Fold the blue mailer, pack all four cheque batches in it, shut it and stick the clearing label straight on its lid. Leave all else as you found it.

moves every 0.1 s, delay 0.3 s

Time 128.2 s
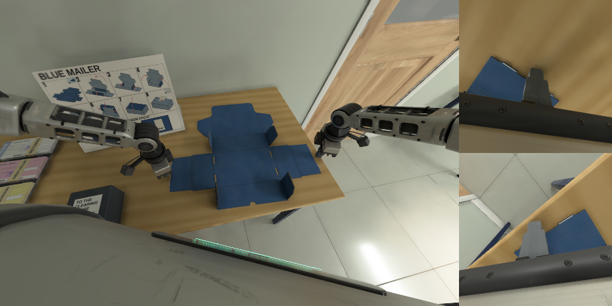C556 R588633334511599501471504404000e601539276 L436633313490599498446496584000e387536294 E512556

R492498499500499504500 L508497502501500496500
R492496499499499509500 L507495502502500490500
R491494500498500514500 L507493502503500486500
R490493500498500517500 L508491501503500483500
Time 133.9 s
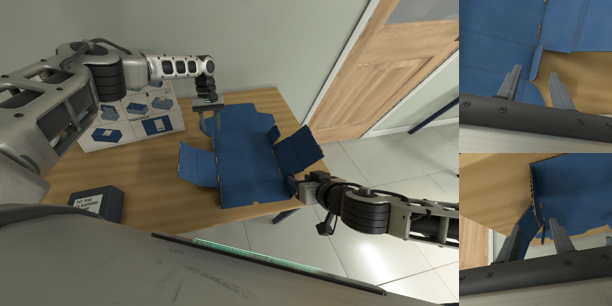C556 R551614301491576564401500487045e620546244 L479614352506592461401500486045e435539319 E512556

R500519500 L500527500
R500511500 L501516500
L500505500
hold
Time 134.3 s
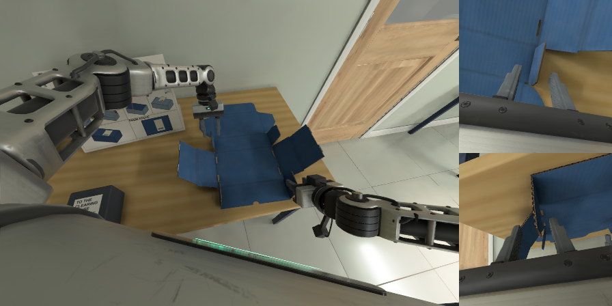C556 R551620300491576564401500486045e619549244 L478622351506592461401500486045e437544318 E512556

hold
R497500500500500500460 L503500501500500500460
R493500499500500500460 L505500501500500500460
R494500499500500500467 L504500500500500500467
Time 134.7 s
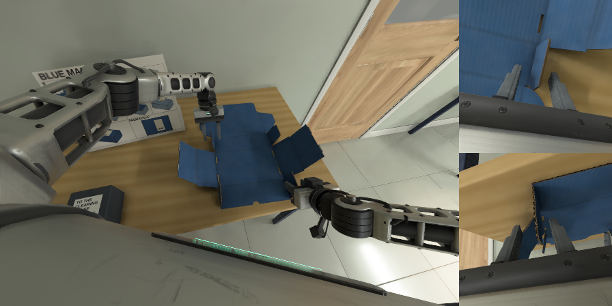C556 R551622300491576564401500486045e618551245 L479626351506592461401500486045e439546318 E512556

R498500501498500499500 L501500500501500501500
R499498505492500499500e498490515 L500498499508500502500e485486502
R499495509485500498500 L500495497514500502500
R499494513480500497500 L500494494518500502500
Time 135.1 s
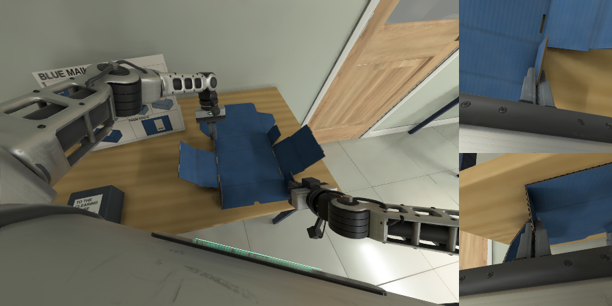C556 R549622300491576564401500486003e617552246 L480626351506592461401500486002e440547318 E512556

R498494515478500497500 L501494492519500502500
R498496516477500497500 L501495491520500503500
R497497517477501497500 L502495490520501503500
R497499517478501497500 L502496488520501502500
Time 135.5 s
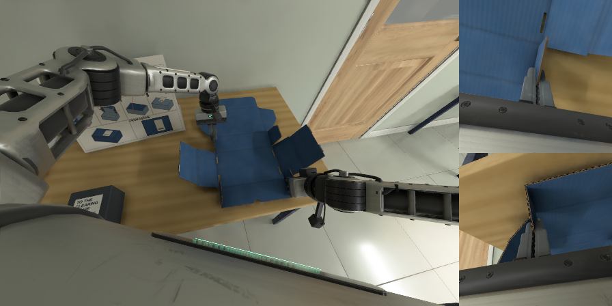C556 R549621303494588547401501486002e615546255 L480624350503598479401499486002e431539318 E512556

R496501518478501497500 L502497487519502502500e497485500
R496504519478502497500 L503498486518502503500
R496507519479502497500e481504516 L504499486518502503500e502504500
R496511519485502498500e469509523 L504500485518502503500e502514500
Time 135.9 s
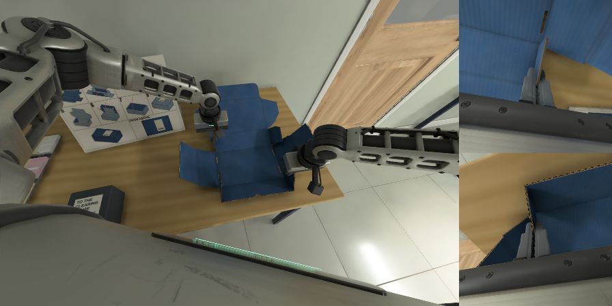C556 R548619310499599512401501485002e608539270 L480621347498599512401500485002e424530318 E512556

R495516519491501499500e473509518 L504502485518502503500e508515501
R495521519498501500500 L505504486518502503500
R496524517 L505506486518502503500e514527500
R497523512 L505508486517502503500e511536497
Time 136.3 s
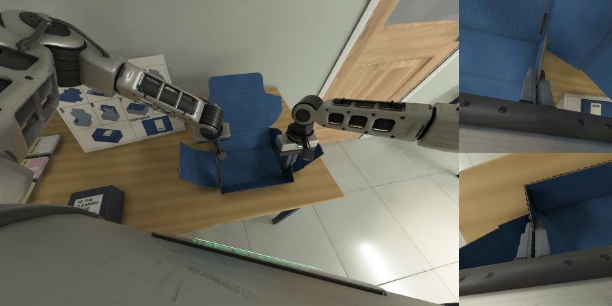C556 R547620316504598478401500485003e594541282 L481620342493590542401500484002e425530318 E512556

R498519504 L505509486517502503500e511538495
L505511486516502503500e516537493
R499513497 L505513486516502503500e516538490
L503513489514501502500e513534490
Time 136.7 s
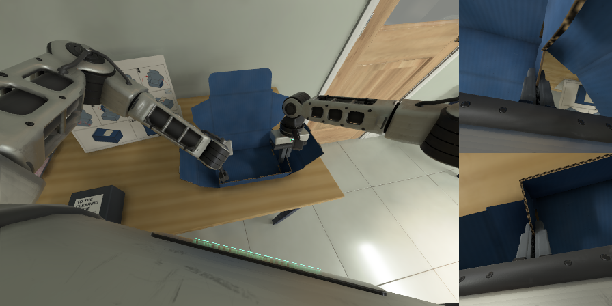C556 R546625323504597474401500484002e587544286 L482619337489571569401500485002e431541318 E512556

R499511498 L502512494503501501500e503517494
Le501507497
hold
hold
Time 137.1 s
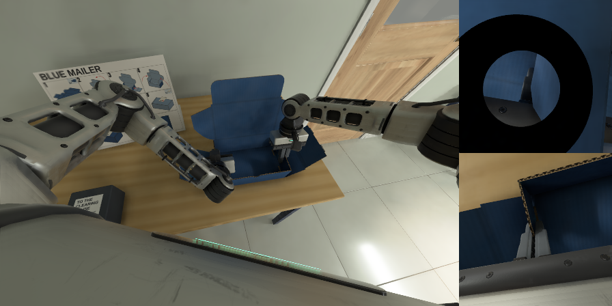C556 R546625324504597476401500485002e586544286 L483621333487550586401501484002e436555315 E512556

R499511498501501500540
R499511498501501500540
R499511498501501501540
R501503501501501500518
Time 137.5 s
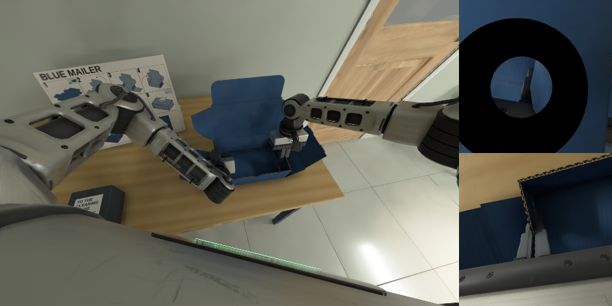C556 R546626324504597476401500485002e586544287 L483621333487549586401501484002e436556315 E512556

R501500501
hold
hold
R501486501505500501500
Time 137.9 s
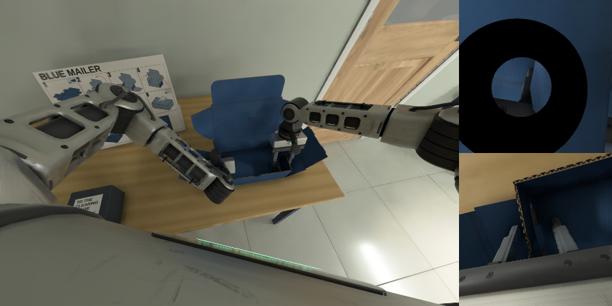C556 R546628323504597476401500486050e586545286 L483621332487549586401501484002e436555315 E512556

R502464502513500503500
R506451505517501505500
R509450508518501507500
R515453512517501510500e535477471
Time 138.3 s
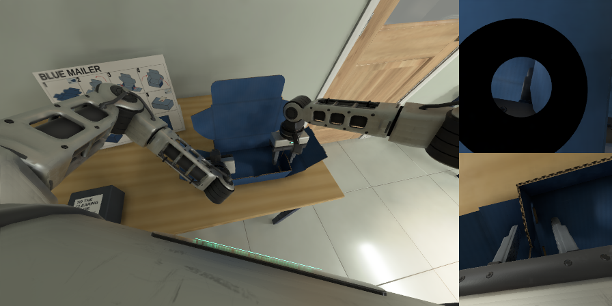C556 R546623323503598482401500486050e589544285 L483621332487549586401501484002e436555315 E512556

R521456515516502513500e535482465
R527463517514502515500e532491462
R532472517511502517500e527500462
R538482518508502519500e521504466
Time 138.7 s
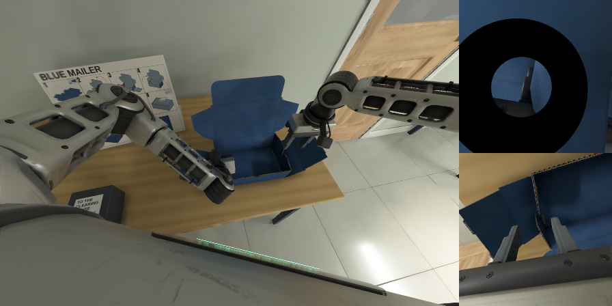C556 R551602327490599509401492487050e605533274 L483621332487549586401501484002e436556315 E512556

R543493517504502520500
R544504516502502520500
R542514516500501519500
R536527514499500517500
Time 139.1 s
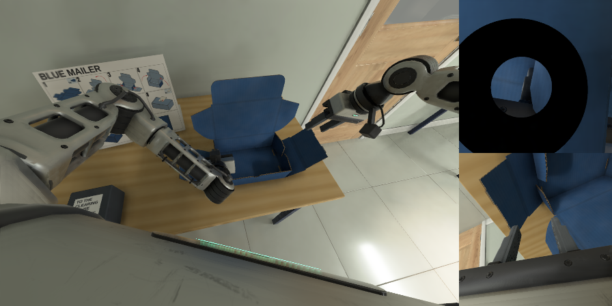C556 R566590334465590525406468487050e617530258 L483620332487549586401501484002e436555315 E512556

R527538512498499516500
R515545509499501514500
R503548505502504512500
R490540501505506509500
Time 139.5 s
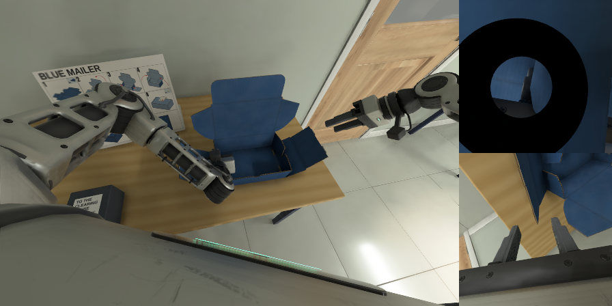C556 R583598340442577525419443488050e617539255 L483620332487550586401501485002e436555315 E512556

R479526498507507506500e502516486
R471507496506506503500
R467491495
R463483496501501500500
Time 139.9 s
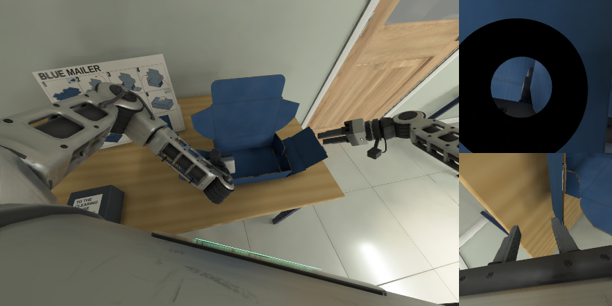C556 R582616342431565532429430490050e611553258 L483620332487550586401501485002e436555315 E512556

R460485495
R460489494
R461494495e500493504
R463500495
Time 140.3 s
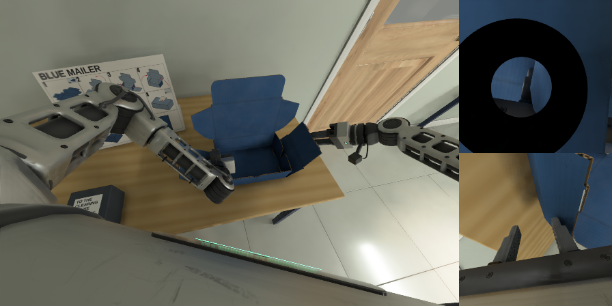C556 R567612339432562538430429490050e615552253 L483620332487550586401501485002e436555315 E512556

R466506496
R471511496500500499500
R476512497500500497500
R482510498501500491500
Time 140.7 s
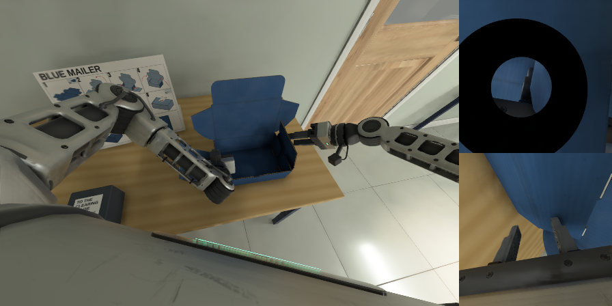C556 R551610337432562538430429490050e615550254 L483621332487549586401501485002e436555315 E512556

R487509499502499483500
R493507499502499478500e492463528
R496506499502499477500
R498507500503500477500
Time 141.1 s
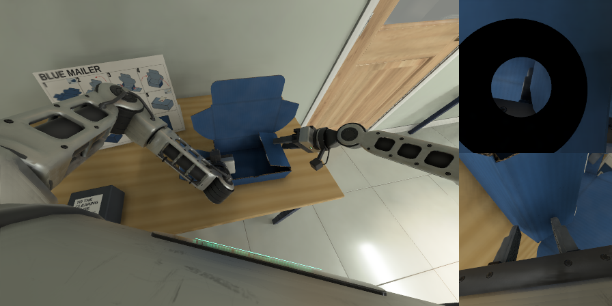C556 R542614336438568539423437489050e613549259 L483621332487550586401501485002e436555315 E512556

R498509500503500476500
R499512501503501476500
R500518501503501477500
R503522501502500480500
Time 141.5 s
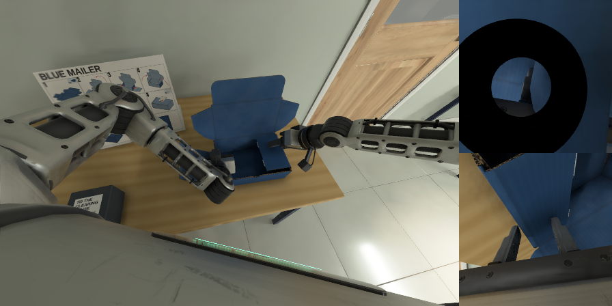C556 R540616335464583543407466486050e609537269 L483621332487549586401501484002e436555315 E512556

R507524501501500487500e485508512
R508518503501501493500
R505509502
hold
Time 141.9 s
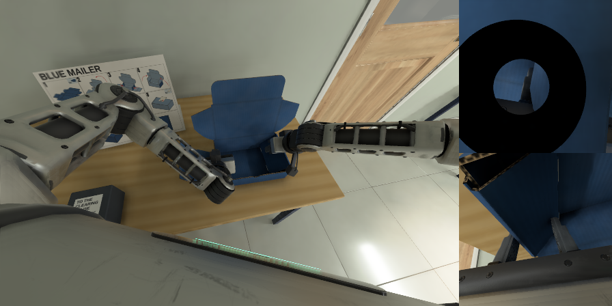C556 R540623335489588546401496485050e601540277 L483621332487550586401501484002e436555315 E512556

hold
R504501501499500499460
R506501501499500499460
R508501502500500500467
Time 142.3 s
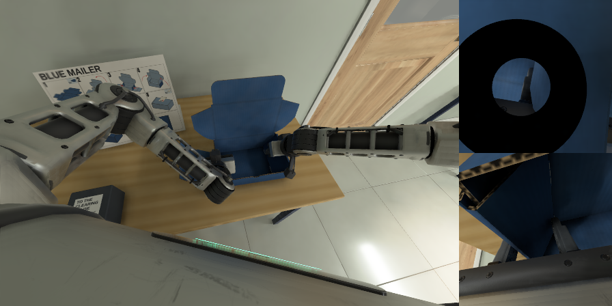C556 R541626336493588547401500486050e599542278 L483621332487550586401501484002e436555315 E512556

R502501502
R501500502
R500501502
R500506502
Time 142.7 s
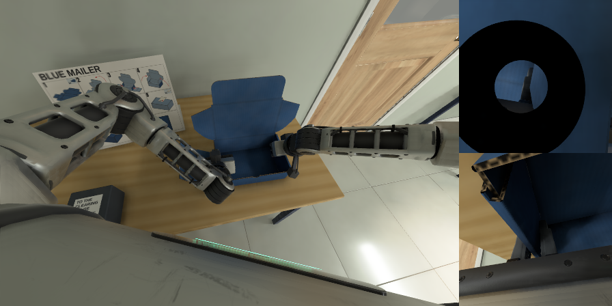C556 R544626336493588546401499486013e600541277 L483621332487550586401501485002e436555315 E512556

R500512502500500499496
R500517502
R499521501
R499519500
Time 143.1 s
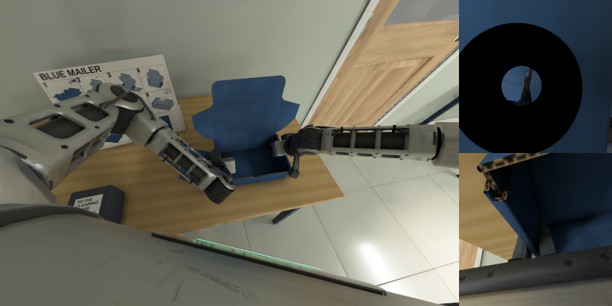C556 R544626336493588547401499485011e600541277 L483621333487550586401501485002e436556315 E512556

hold
hold
hold
hold
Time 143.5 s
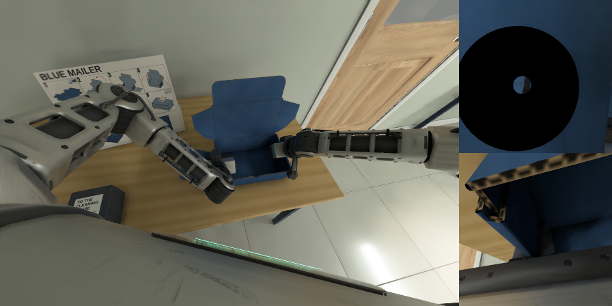C556 R544629337493588547401500485010e600544277 L483621332487550586401501485002e436556315 E512556

L500511497499501500540
R499510499499501500496 L500511497499501500540
R499509499499501500508 L499510498499501501536
L498508498
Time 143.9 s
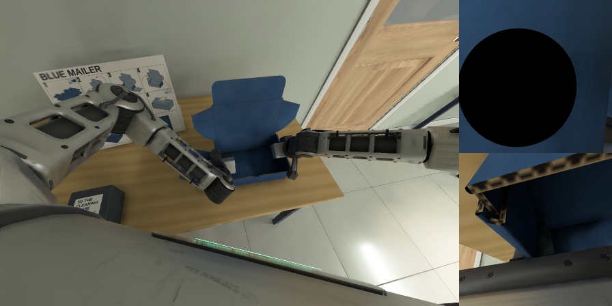C556 R544630337493588547401500485009e600544277 L483621332487550586401501485002e436556315 E512556

R499509499
L495495498494501501500
L492477497483501499500
L486462499477501496500e456456503
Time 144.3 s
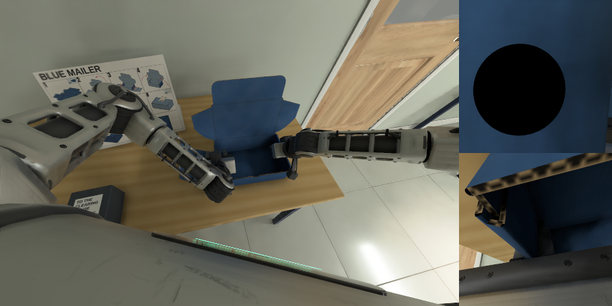C556 R544630336493588547401500485009e599544277 L483622332488552584401502485050e435555315 E512556

L479461497474501494500e444450495
L471465496473502492500
L464470495473502490500
L461478493477502489500
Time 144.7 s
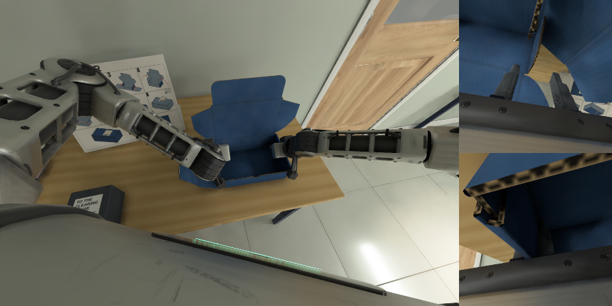C556 R544630336493588546401500485009e599543277 L479610330493574567401503486050e423544316 E512556

L459487492482502488500
L457501491490501489500
L455514491497500489500
L455524491502499490500
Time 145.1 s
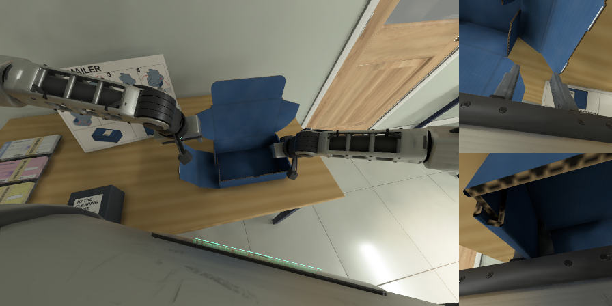C556 R544630336493588546401500485009e600544277 L463599327508593536402513487050e393528302 E512556

L457528491505499490500
L467534493507498492500
L480540498508497493500
L495535500508497492500
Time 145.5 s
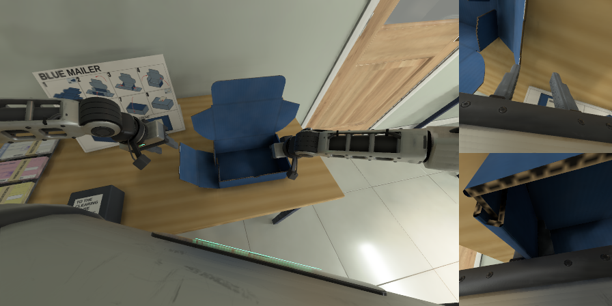C556 R544630336493588546401500485009e600544277 L444605322523591533405529487050e374530274 E512556

L505521500507497491500
L510511502506497490500
L511509503506498489500
L514505503506498487500
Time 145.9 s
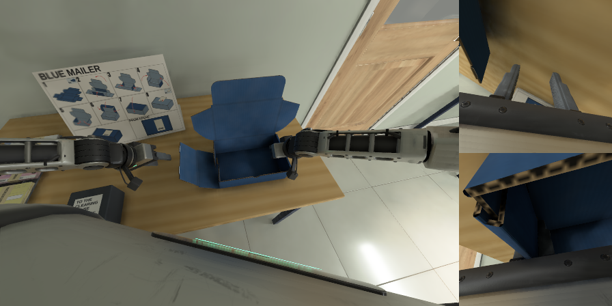C556 R544630336493588546401500485009e599544277 L437620321533583544410542487050e370531265 E512556

L524493503505498483500
L532482504504499482500
L535477505502500488500e504507505
L536477507501499495500
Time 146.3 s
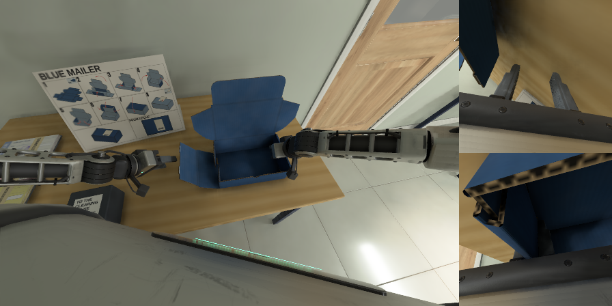C556 R544630336493588546401500485009e599544277 L443622322546572553420559489050e372533268 E512556

L538481507
L540486508
L540492506
L538497505
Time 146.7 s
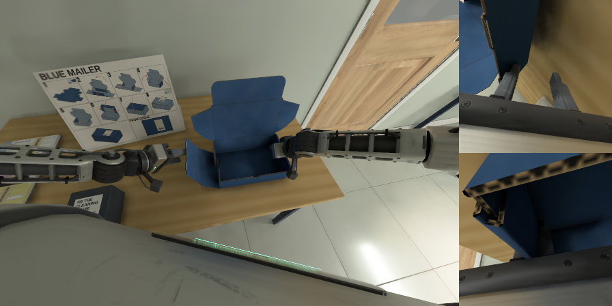C556 R544630336493588546401500485009e599544277 L458613324555563555430571490050e373536271 E512556

L535504505
L531509505e524516528
L526512505500501502500
L521512504499501506500
